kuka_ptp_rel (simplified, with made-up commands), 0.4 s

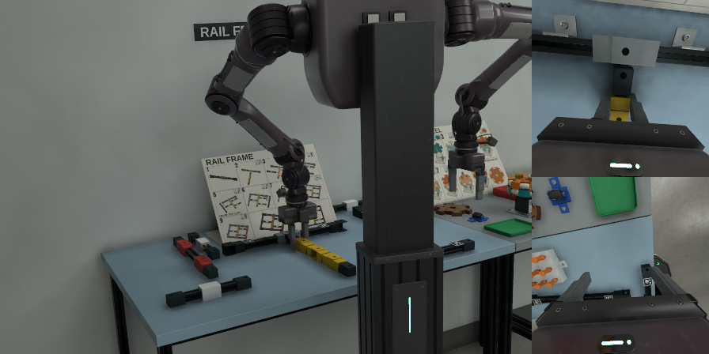R joints 75 83 -119 111 -49 -16 13, 298 -389 151, 0 0 -100, -99 -17 0, 110. L joints 60 20 -116 73 -47 -17 -23, 393 107 17, -1 0 -100, 26 -97 0, 30. Torso joints 902. Base. Camera -1293 496 602, 96 -17 -21, -19 -98 -6

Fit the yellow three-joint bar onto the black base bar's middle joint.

L: PTP_REL {A1 0.11, A2 -0.27, A3 0.13, A4 -0.85, A5 -0.11, A6 0.55, A7 -0.39}
L: GRIP(28.9)
